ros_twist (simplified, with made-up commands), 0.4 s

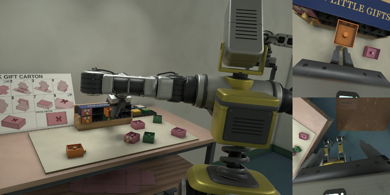R 352 -197 342, 0 0 -100, 0 -100 0, 110. L 319 493 109, 32 25 -92, 62 -79 0, 12. Base. Camera -832 280 490, 97 5 -23, 7 -99 9

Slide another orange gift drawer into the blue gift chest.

right_twist: {linear: {x: 0.000, y: 0.000, z: 0.000}, angular: {x: 0.00, y: 0.00, z: 0.00}}
right_gripper: {position: 0.110}
left_twist: {linear: {x: 0.019, y: 0.015, z: -0.001}, angular: {x: 0.00, y: 0.00, z: 0.00}}
left_gripper: {position: 0.000}
cmd_vel: {linear: {x: 0.000, y: 0.000}, angular: {z: 0.000}}
